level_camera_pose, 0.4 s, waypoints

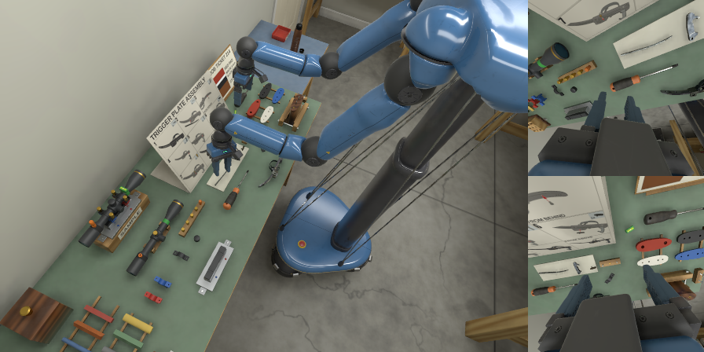R 21 933 1004, 0 100 0, 39 0 92, 94. L -42 983 651, 3 97 -23, 86 9 51, 35. Base. Camera 1150, 10 84 54, 99 -12 0
R505733501500600500539500592094 L490746413503597477586509551035 B500500500

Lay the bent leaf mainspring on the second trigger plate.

L494763433493592461600506496018
